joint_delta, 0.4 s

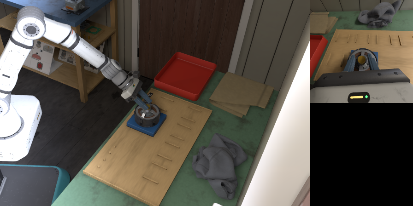R joints -14 26 112 -92 22 -66, 691 72 130, 71 -20 -67, -28 -96 -1, 37. Torso joints 392. Base. Camera 683 -1056 1188, 3 73 -68, 100 1 5

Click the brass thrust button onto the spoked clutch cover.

R481416515670521330532
